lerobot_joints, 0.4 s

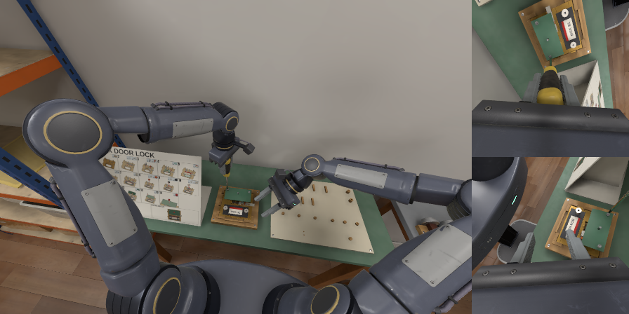R joints 37 46 58 114 -16 52 -87, 346 -38 1016, -31 64 -70, 90 44 0, 52. L joints -5 28 22 96 -31 69 -77, 448 105 1079, 0 0 -100, -90 44 0, 30. Torso joints 577. Base. Camera 51 11 1589, 66 10 -74, 14 -99 0
{"right_j1.pos": 37.1, "right_j2.pos": 46.2, "right_j3.pos": 57.6, "right_j4.pos": 113.6, "right_j5.pos": -15.5, "right_j6.pos": 52.4, "right_j7.pos": -86.5, "right_grip.pos": 47, "left_j1.pos": -5.1, "left_j2.pos": 28.2, "left_j3.pos": 22.0, "left_j4.pos": 96.4, "left_j5.pos": -30.7, "left_j6.pos": 69.2, "left_j7.pos": -76.8, "left_grip.pos": 28, "t1.pos": 576.7, "forward.pos": 0.0, "left.pos": 0.0, "turn_left.pos": 0.0}

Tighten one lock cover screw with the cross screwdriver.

{"right_j1.pos": 37.1, "right_j2.pos": 46.3, "right_j3.pos": 57.5, "right_j4.pos": 113.6, "right_j5.pos": -15.6, "right_j6.pos": 52.3, "right_j7.pos": -86.5, "right_grip.pos": 47, "left_j1.pos": -12.8, "left_j2.pos": 27.4, "left_j3.pos": 11.7, "left_j4.pos": 95.9, "left_j5.pos": -25.9, "left_j6.pos": 67.9, "left_j7.pos": -28.8, "left_grip.pos": 0, "t1.pos": 576.8, "forward.pos": 0.0, "left.pos": 0.0, "turn_left.pos": 0.0}
